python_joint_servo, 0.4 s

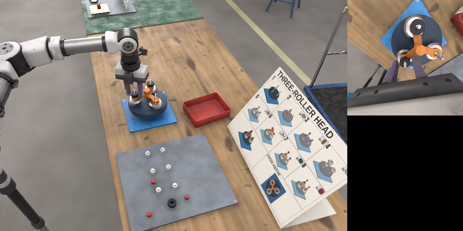R joints -99 95 88 91 85 92 111, 575 438 110, 0 0 -100, 97 -24 0, 37. Torso joints 630. Base. Camera 706 -386 842, 2 69 -72, 100 -2 1
arm.servo_j([-1.721, 1.660, 1.529, 1.595, 1.478, 1.605, 1.940])
arm.gripper.move(0.037)
torso.move(0.630)
base.move(0.000, 0.000, 0.000)

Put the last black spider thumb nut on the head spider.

arm.servo_j([-1.706, 1.722, 1.466, 1.632, 1.412, 1.661, 1.698])
